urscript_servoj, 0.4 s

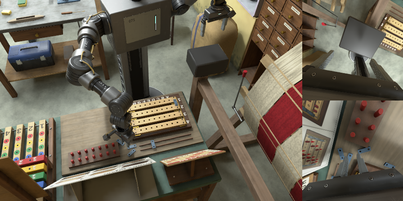R joints 99 28 -117 69 -72 15 18, 627 -321 62, 0 0 -100, -92 -40 0, 26. L joints 156 32 -123 115 -76 51 162, 409 263 395, 0 0 -100, -2 -100 0, 110. Torso joints 682. Base. Camera 1230 -436 1129, -58 25 -78, 42 91 -2
servoj([1.7268, 0.4906, -2.0340, 1.2028, -1.2531, 0.2632, 0.3118]) # right
rq_move(196) # right
servoj([2.7193, 0.5640, -2.1500, 2.0036, -1.3181, 0.8888, 2.8217]) # left
rq_move(0) # left
set_torso([0.682])
set_base([0.000, 0.000, 0.0000])

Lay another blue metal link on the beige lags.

servoj([1.6908, 0.4711, -1.9994, 1.1791, -1.2635, 0.2369, 0.7954]) # right
servoj([2.7157, 0.5662, -2.1489, 2.0079, -1.3151, 0.8847, 2.8267]) # left
set_torso([0.683])
set_base([0.000, 0.000, -0.0005])
